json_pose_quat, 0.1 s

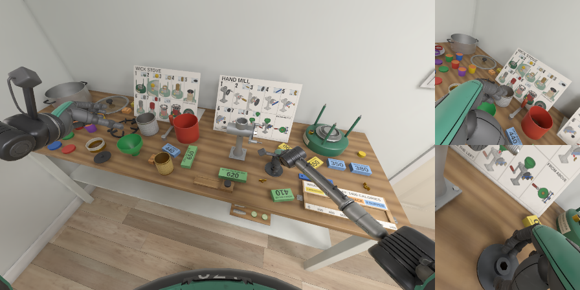R 551 -267 20, 0 1 -100, 96 -26 0, 37, tips 15 21 124, 23 73 125, 6 74 125, -10 40 66, -21 39 59. L 468 302 367, 58 -58 -57, -71 -70 -1, 96, tips 15 12 123, 21 -106 124, 4 -106 125, -13 -107 122, -28 -104 102. Base. Head 0 46. Camera 81 0 649, 70 0 -72, 0 -100 0
{"right": {"position": [0.551, -0.267, 0.020], "rotation": [0.006, -0.795, -0.607, -0.004], "gripper": 0.037, "thumb": [0.015, 0.021, 0.124], "index": [0.023, 0.073, 0.125], "middle": [0.006, 0.074, 0.125], "ring": [-0.010, 0.040, 0.066], "little": [-0.021, 0.039, 0.059]}, "left": {"position": [0.468, 0.302, 0.367], "rotation": [0.175, 0.818, -0.343, 0.428], "gripper": 0.096, "thumb": [0.015, 0.012, 0.123], "index": [0.021, -0.106, 0.124], "middle": [0.004, -0.106, 0.125], "ring": [-0.013, -0.107, 0.122], "little": [-0.028, -0.104, 0.102]}, "base": [0.000, 0.000, 0.000], "head": [-0.002, 0.798]}

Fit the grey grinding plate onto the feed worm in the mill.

{"right": {"position": [0.551, -0.267, 0.019], "rotation": [0.003, -0.795, -0.607, -0.001], "gripper": 0.030, "thumb": [0.015, 0.025, 0.124], "index": [0.023, 0.068, 0.125], "middle": [0.006, 0.070, 0.125], "ring": [-0.010, 0.040, 0.065], "little": [-0.021, 0.039, 0.058]}, "base": [0.000, 0.000, 0.001]}
